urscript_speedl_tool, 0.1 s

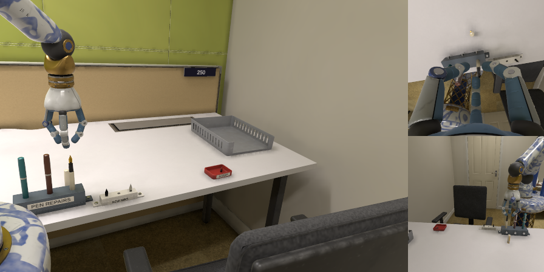R -350 319 768, 0 100 2, 98 0 -17, 28, tips 0 -22 147, 19 10 147, -19 11 147. Base. Camera 495, 3 34 94, 100 -9 0

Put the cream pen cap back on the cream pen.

speedl(in_tool([0.113, -0.096, 0.168, 0.02, -0.02, -0.44]), a=5)
rq_move(202)
set_thumb([0.000, 0.000, 0.000])
set_index([0.000, 0.000, 0.000])
set_middle([0.000, 0.000, 0.000])
set_base([0.000, 0.000, 0.00])
